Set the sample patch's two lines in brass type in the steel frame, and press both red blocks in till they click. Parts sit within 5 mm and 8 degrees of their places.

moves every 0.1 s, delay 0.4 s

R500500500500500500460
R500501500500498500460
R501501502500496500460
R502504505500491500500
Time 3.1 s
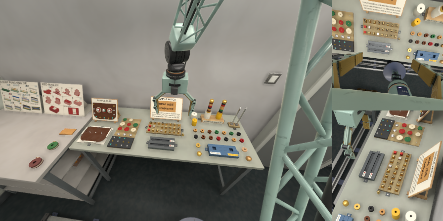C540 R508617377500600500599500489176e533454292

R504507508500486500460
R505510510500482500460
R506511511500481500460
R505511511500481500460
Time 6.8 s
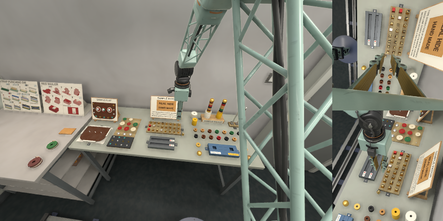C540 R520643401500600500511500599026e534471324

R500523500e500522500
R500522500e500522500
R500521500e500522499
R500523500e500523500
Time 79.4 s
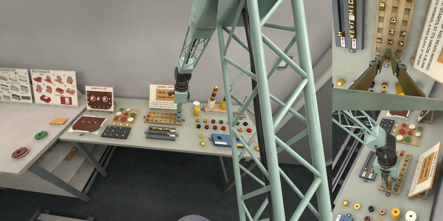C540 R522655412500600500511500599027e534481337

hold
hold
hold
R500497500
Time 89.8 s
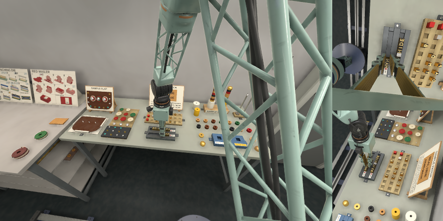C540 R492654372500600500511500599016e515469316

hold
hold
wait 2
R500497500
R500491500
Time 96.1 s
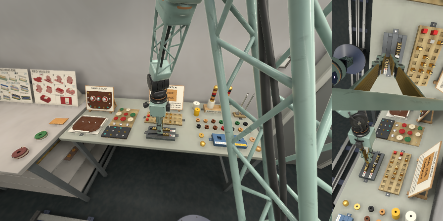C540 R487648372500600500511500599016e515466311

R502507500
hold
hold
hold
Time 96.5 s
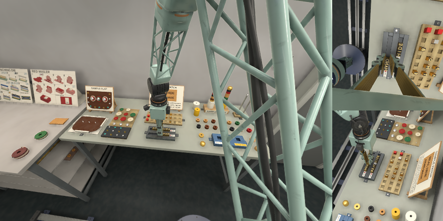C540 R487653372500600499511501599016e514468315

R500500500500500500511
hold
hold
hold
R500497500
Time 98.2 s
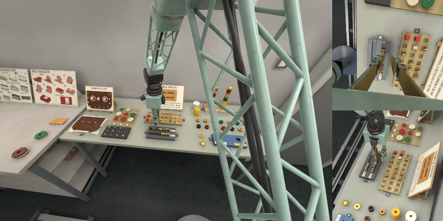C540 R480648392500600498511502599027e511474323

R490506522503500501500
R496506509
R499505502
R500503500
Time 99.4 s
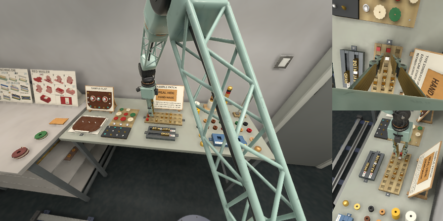C540 R468651418500600500511500599027e504488337

R500501500
R500500500500500500487
hold
hold
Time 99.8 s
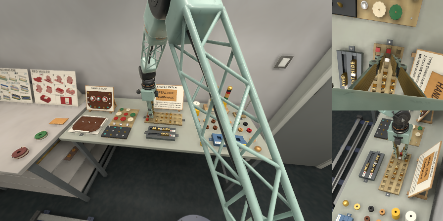C540 R468655418500600500511500599027e503490339

hold
hold
hold
R500499500
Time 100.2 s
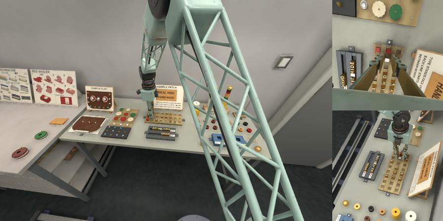C540 R468656418500600500511500599025e503491340

R500493500
R500486499
R503478492
R506476483
R511482468
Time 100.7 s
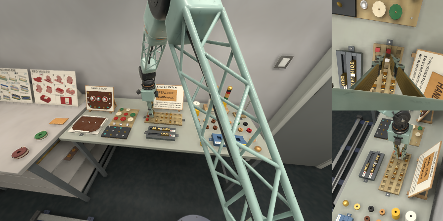C540 R468655418500600500511500599016e503490339

R515491456
R517498449
R518499447
R518500447
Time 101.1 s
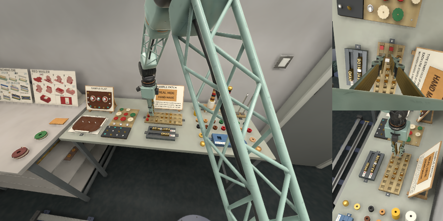C540 R470647414500600500511500599016e505485334

R518500448
R517501451
R515502457
R510504472
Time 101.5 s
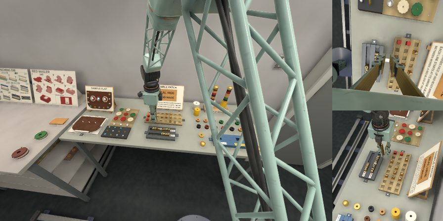C540 R477646393499600502511498599016e510474322

R505505486
R501505496
R500503499
hold
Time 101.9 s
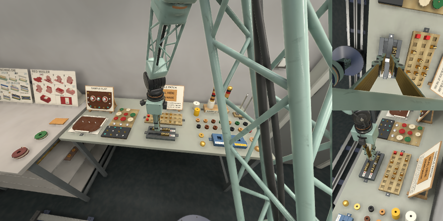C540 R483646374499600502511498599016e513467311

hold
hold
R500506500
R500511500
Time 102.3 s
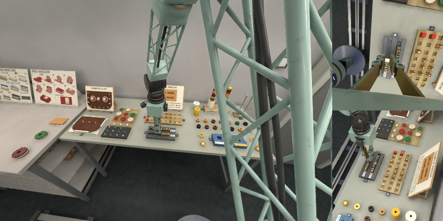C540 R484648372500600500511500599016e513466311

R500514500
R500512500
R501510500
R502507500
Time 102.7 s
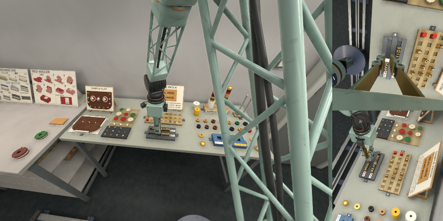C540 R484649372500600500511500599016e513467312

hold
R501500500
hold
hold
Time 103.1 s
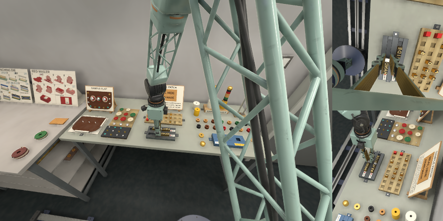C540 R484654372500600500511500599016e511470315

R500500500500500500511
hold
hold
hold
R500497500
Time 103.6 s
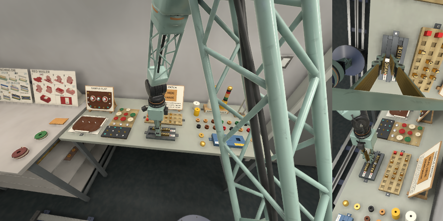C540 R485654372500600500511500599016e511470316

R500491500
R501486503
R503485510
R506489523
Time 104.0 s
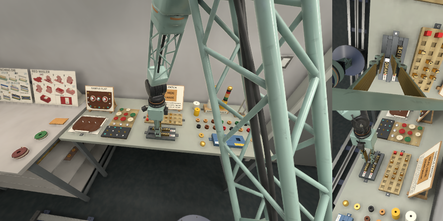C540 R485654372500600500511500599027e511470316

R509494536
R511499546
R511501549
R512501550
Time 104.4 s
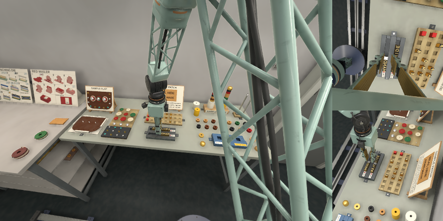C540 R485649375500600500511500599027e513468313

R512501549
R512501548
R511502545
R508504535
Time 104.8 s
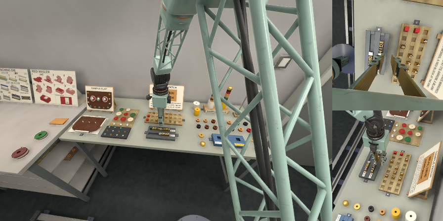C540 R490648393500600498511502599027e516472322

R505507520
R502506507
R500504501
R500502500
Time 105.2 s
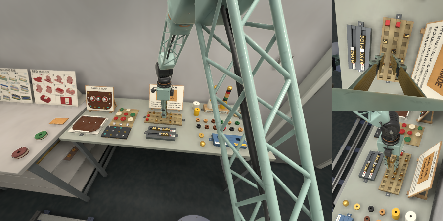C540 R494649412500600498511502599027e519480333

hold
hold
hold
R500506500
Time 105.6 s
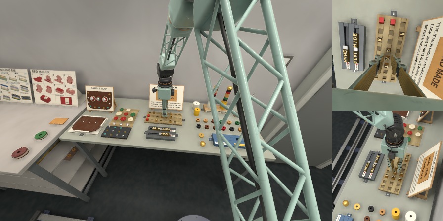C540 R495651415500600499511501599027e519482336

R500512500
R500514500
R500509500
hold
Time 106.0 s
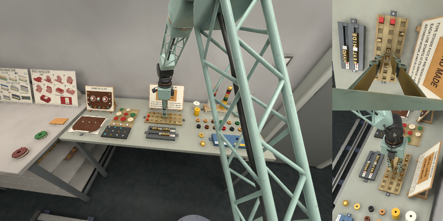C540 R495651415500600500511500599027e519482336

hold
hold
R500500500500500500487
hold
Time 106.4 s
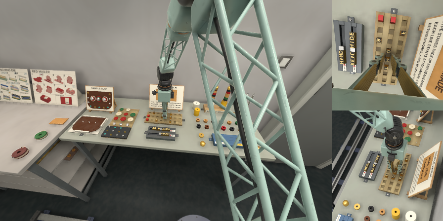C540 R495655415500600500511500599027e519484338

hold
hold
hold
hold
R500497500
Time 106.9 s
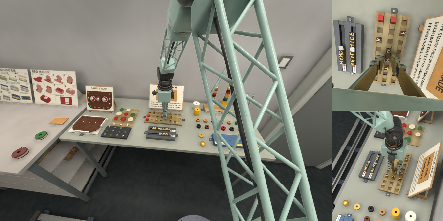C540 R495655415500600500511500599020e519484338

R500490500
R498482496
R496475490
R492477478
R488487464
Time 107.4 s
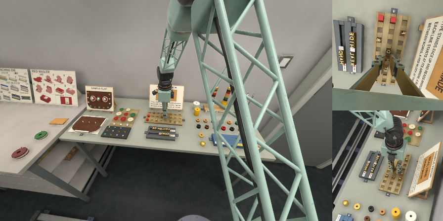C540 R495655415500600500511500599016e519484338

R485496454
R483500452
R483499451
R483500452
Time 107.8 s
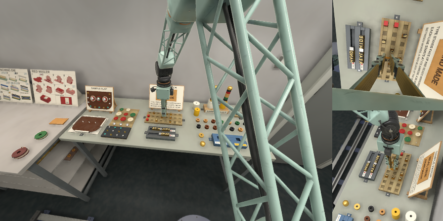C540 R493646409500600500511500599016e519479331

R484500453
R486502457
R489503466
R493505480
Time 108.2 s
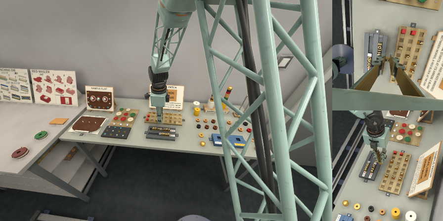C540 R486646390500600501511499599016e515471320

R497505492
R500504499
hold
R500501501
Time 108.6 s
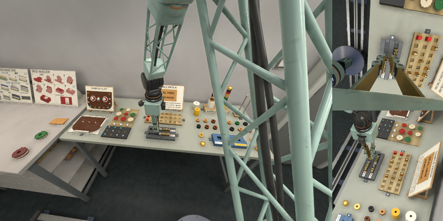C540 R481646374500600502511498599016e512467311

hold
R500500500
hold
hold
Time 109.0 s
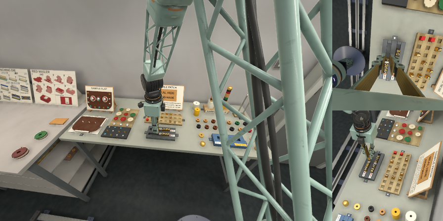C540 R480648373500600500511500599016e511467311

R500505500
R500511500
R500514500
R500513500
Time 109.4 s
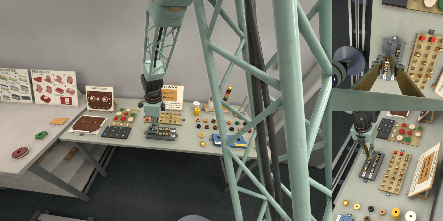C540 R480648373500600500511500599016e511467311

R501509500
R502507500
hold
R501501500
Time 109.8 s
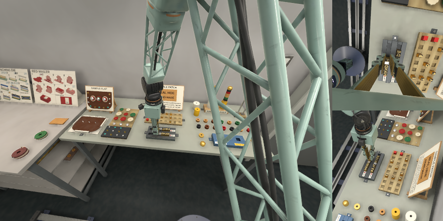C540 R480652373500600500511500599016e510469314

R501500500500500500497
hold
hold
hold
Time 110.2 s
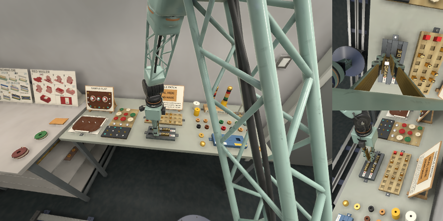C540 R481654373500600500511500599016e509470316

hold
hold
R500500499500500500511
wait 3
R500497500
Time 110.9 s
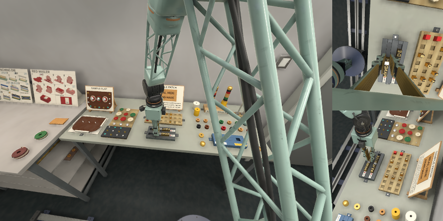C540 R481654373500600500511500599016e510470316

R500491500
R501486504
R505485511
R510489523
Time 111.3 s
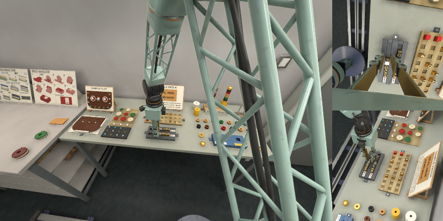C540 R481654372500600500511500599027e510470316

R516494536
R520499544
R522502548
R522501548
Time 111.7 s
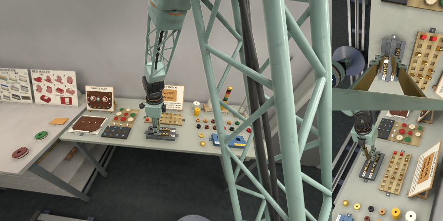C540 R482650374500600500511500599027e512468314

R522501548
R522500549
R522500549
R522501547
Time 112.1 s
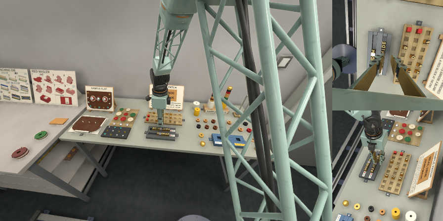C540 R489648391499600499511501599027e517472322

R520503543
R515504534
R509506521
R504505508
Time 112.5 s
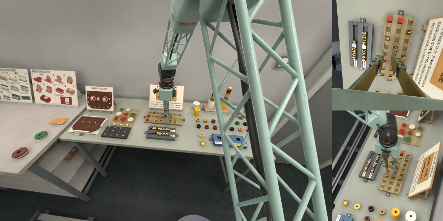C540 R498648410499600498511502599027e522479333

R501505501
hold
hold
hold
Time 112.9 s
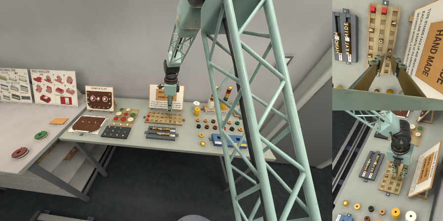C540 R505649424499600498511502599027e525485341

R499506500
R500513500
R500514500
R500508500
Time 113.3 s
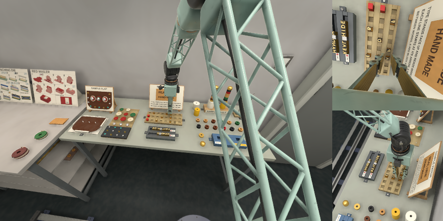C540 R505651425500600499511501599027e525485341

hold
R500501501
hold
R500500500500500500487
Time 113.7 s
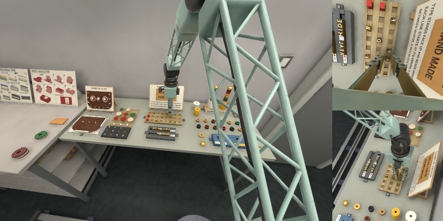C540 R505655424500600499511501599027e525487343

hold
hold
hold
hold
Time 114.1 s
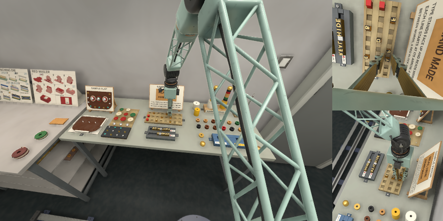C540 R505655425500600500511500599027e524488343

hold
R500497500
R500490500
R498482497
R494475490
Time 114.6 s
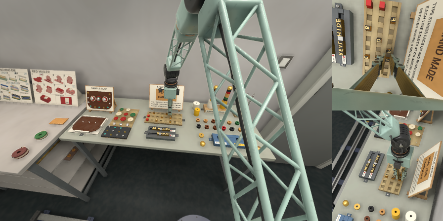C540 R505655425500600500511500599016e524487343

R488478478
R481487464
R476496455
R474500452
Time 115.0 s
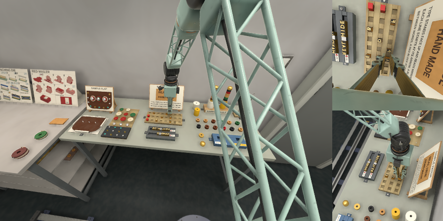C540 R505650424500600500511500599016e525486341

R474500452
R474500453
R474499452
R475499453
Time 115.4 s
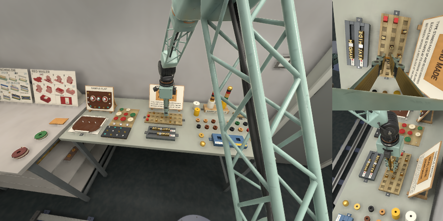C540 R497646409500600501511499599016e522478331

R475501454
R477502457
R482503467
R490504481
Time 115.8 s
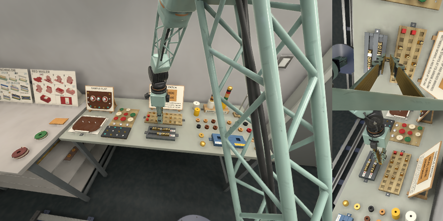C540 R486646390501600501511499599016e515471320

R496505493
R499504498
R500502500
hold
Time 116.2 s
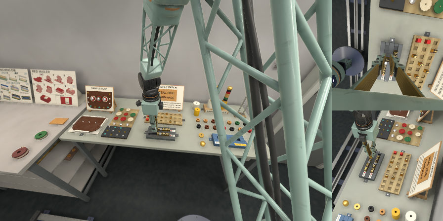C540 R477646374501600501511498599016e510467311

hold
hold
R500505500
R499510500
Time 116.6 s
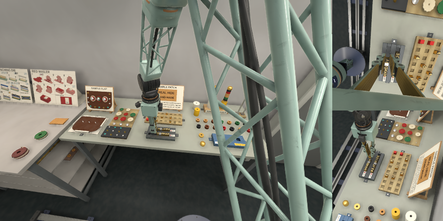C540 R477648373500600500511500599016e509468311

R499514500
R500513500
R501510500
R502506500
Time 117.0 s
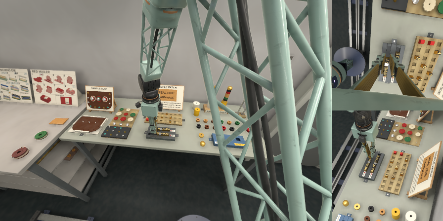C540 R477649373500600500511500599016e509468312

hold
R501501500
hold
hold
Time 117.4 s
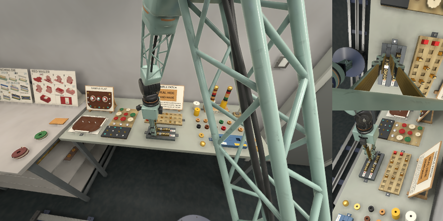C540 R477654373500600499511501599016e507471315

R500500500500500500511
hold
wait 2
R500499500
R500494500
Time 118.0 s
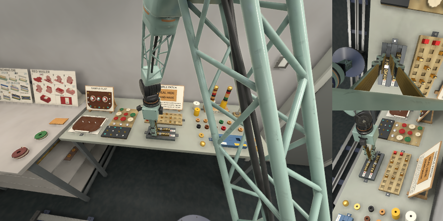C540 R477654373500600500511500599016e507471316

R500489501
R501485507
R503486516
R507492530
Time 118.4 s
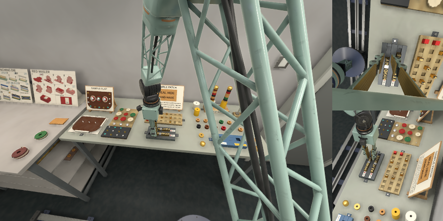C540 R477654373500600500511500599027e507471316

R509498542
R510501549
R510500550
R511500550
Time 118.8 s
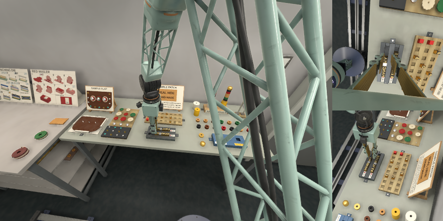C540 R478649376500600500511500599027e510469314

R511501549
R510502546
R509503541
R505505528
